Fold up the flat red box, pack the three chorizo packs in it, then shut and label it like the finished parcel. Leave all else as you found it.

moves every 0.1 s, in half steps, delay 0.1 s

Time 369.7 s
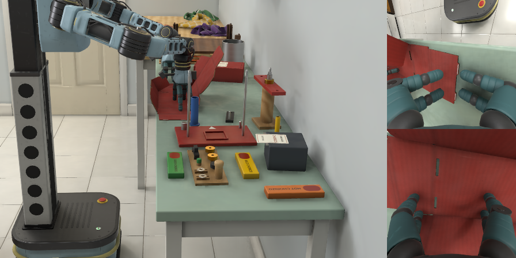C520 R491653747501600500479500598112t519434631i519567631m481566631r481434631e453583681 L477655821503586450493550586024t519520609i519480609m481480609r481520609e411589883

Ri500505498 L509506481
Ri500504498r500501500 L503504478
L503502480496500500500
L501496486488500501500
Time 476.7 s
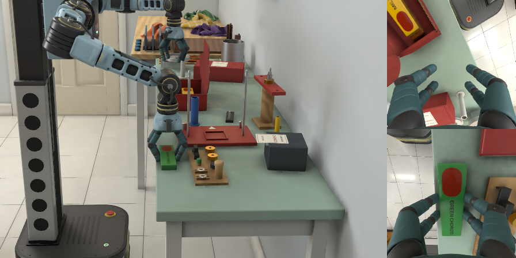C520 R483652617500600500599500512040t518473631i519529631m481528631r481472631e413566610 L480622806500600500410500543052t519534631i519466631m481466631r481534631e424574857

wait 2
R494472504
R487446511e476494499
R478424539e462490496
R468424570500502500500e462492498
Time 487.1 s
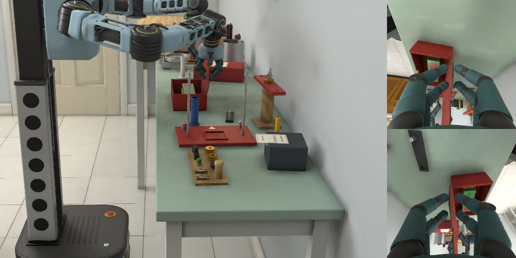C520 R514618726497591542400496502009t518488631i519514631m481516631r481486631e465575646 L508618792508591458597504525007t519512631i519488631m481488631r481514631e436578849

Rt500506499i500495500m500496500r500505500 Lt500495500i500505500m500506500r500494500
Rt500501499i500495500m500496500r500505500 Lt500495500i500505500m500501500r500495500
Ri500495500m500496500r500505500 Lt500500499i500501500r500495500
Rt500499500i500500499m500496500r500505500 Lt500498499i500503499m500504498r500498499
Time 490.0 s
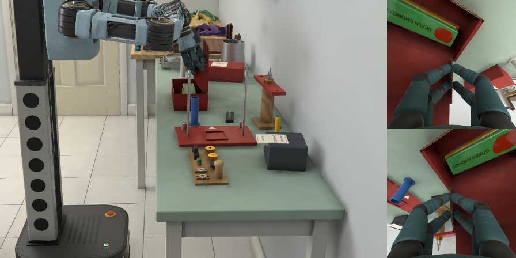C520 R505618738539591485535500594000t518491631i519506631m481509630r481494631e473573670 L502618779537591520451500587000t519508631i519493631m481493631r481508631e449581835

R495500490500472500500t500502499i500498499m500498499r500503499 L494500506500528500500t500497499i500504499m500503499r500497499
R491496479500442500500t500499500i500499500m500501500r500501500 L489496515500556500500t500501500i500501500m500499500r500499500
R478468469500418500500t500498500i500502500m500502500r500498500 L474468526500580500500t500502500i500498500m500497500r500502500
R468438460500410500500t500496500i500504500m500504500r500496500 L464438534500590500500t500504500i500496500m500495500r500504500
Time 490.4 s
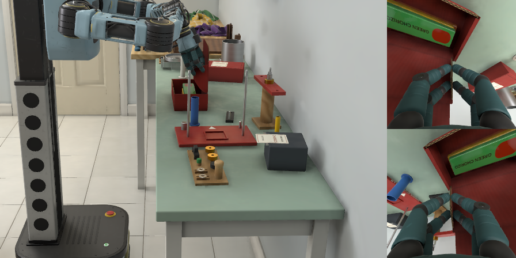C520 R505618736541591494515500599001t518490631i519507631m481510631r481493631e471572661 L501618780540591512470500595001t519509632i519492632m481492631r481509631e443580843

R473422448500402498500t500495499i500508499m500506500r500493499 L465422544502602498500t500506499i500493499m500493499r500507499
R486426439500396498500t500496500i500507500m500503501 L477426555502610500500m500495500r500505500
R504438436498392500500t500498500r500496500 L500436570496600508500t500503500i500496500r500502500
R522448441494390502500 L521446577487574521500
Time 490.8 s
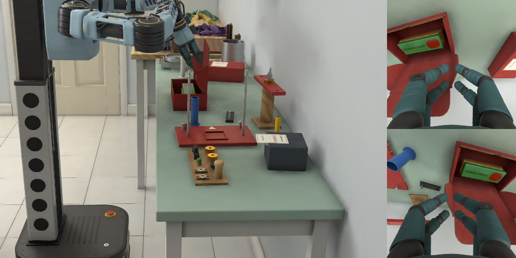C520 R501605728538590519456500590012t518485631i519513631m481514631r481487631e463569641 L496605788540591487532500595012t519515631i519486631m481486631r481515631e428573855

R550462463480394507500 L535470558478510537500
R575474487463398508500e535470554 L540496533475448549500e544494475
R594482504449402509500e560458606 L541512517479412557500e556494465
R599486516443404507500e562452638 L539514514480404557500e554496463
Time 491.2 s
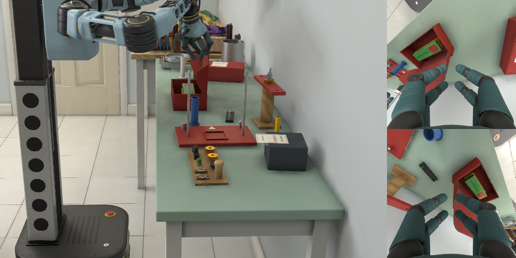C520 R510599722518595525411506544013t518485631i519514631m481514631r481486631e466564646 L501601797519594473530521593014t519515631i519485631m481486631r481514631e432571853

R585488553448414505500e554454668 L537512516480406557500
R562488596458430501500 L535510516480408557500
R526492632474460498500 L531510516481414553500
R499496646490488497500 L527508512483428543500
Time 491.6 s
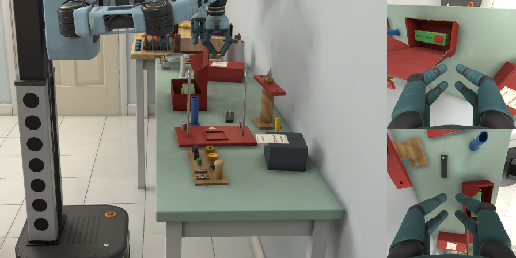C520 R525597733507600503400507494013t518485631i519515631m481514631r481485631e473557677 L508603800502594466465532588014t519515631i519485631m481486631r481514631e440572847

R494500638
R495500614500504498500 L504500498498486508500
R474498567500502494500 L496498496
R445496521501500488500e508498464
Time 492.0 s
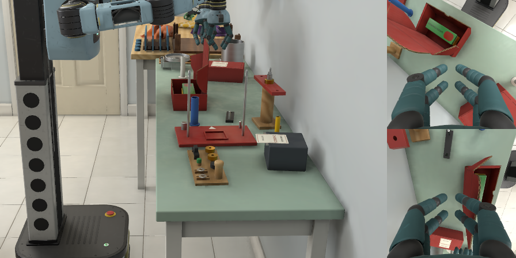C520 R524597756507600501401507492013t518485631i519515631m481514631r481485631e469556699 L511604801496592461441530575014t519515631i519485631m481486631r481514631e442572845

R423498489501500484500
R401502480501500480500 L498498494502500498500
R383510483501500476500
R378530489501500480500
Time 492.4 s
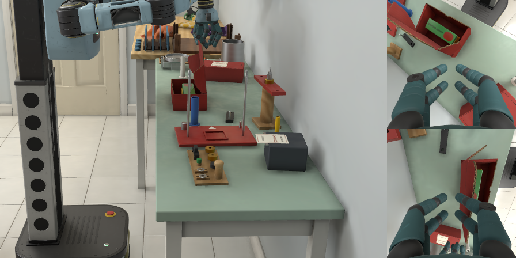C520 R513597756515599501402515492013t518485631i519514631m481514631r481485631e472556687 L511604801497592461441530575014t519515631i519485631m481486631r481514631e442572845

R384552491501502486500m500501500
R402582492501502476500
R422608491503502458500m500502500e501528482
R456624495504500430500i500503501e502530502
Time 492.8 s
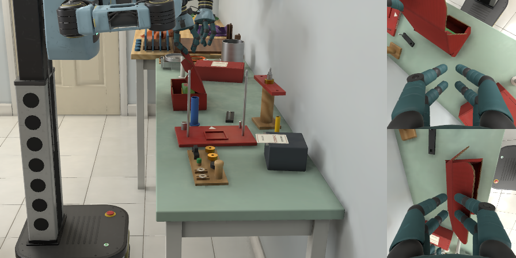C520 R494604754529596502404529493011t518485631i519512630m481512631r481485631e473559677 L511604801497592461441530575014t519515631i519485631m481486631r481514631e442572846

R486626497505500412500i500510504m500511504
R494554500503498450500m500508503
R488458497501498512500i500502501m500502501
R484390463507494549500
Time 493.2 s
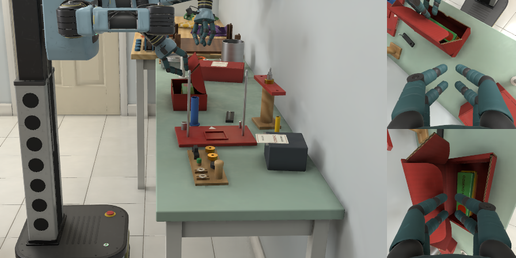C520 R490621754565576504424565494014t518485631i519515631m481515631r481486631e473563678 L511604801497592462441530575014t519515631i519485631m481486631r481514631e442572845

R489372423515490549500
R507380392527506544500
R523396385533530546500 L496496496
R538436406533562550500
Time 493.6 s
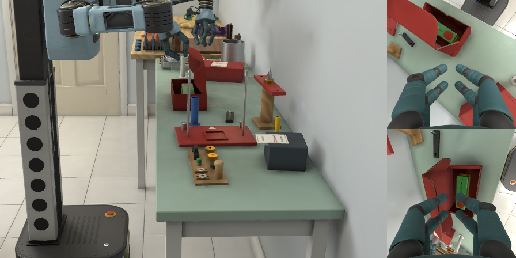C520 R489603744543590512410543496014t518485631i519515631m481515631r481486631e471558661 L511604801497592462442530575014t519515631i519485631m481486631r481514631e442572845

R548476437529588550500
R553506459523602547500
R552516467519604545500e502512502
R550518469519604543500e502512502
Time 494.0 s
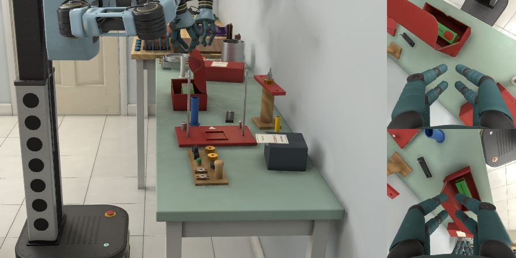C520 R498597730518597515415508552013t518485631i519515631m481515631r481486631e467561650 L511604801497592462441530575014t519515631i519485631m481486631r481514631e442572846

R548518467519604543500e500514498
R548518465519602543500e500520498
R550520465519602543500e496518494
R550520465519604543500
